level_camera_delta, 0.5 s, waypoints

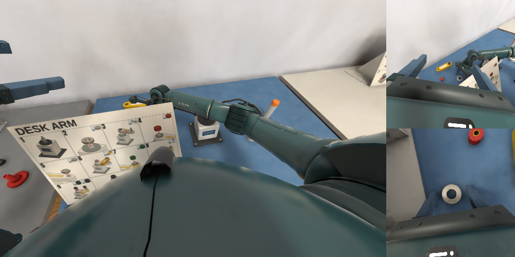R -227 497 365, -50 86 -11, -19 1 98, 70. L -307 125 234, 30 39 87, 84 34 -43, 110. Base. Head -12 54. Camera 528, 0 81 58, 100 0 0

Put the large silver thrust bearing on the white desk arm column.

R500514499500500500492 L500500500
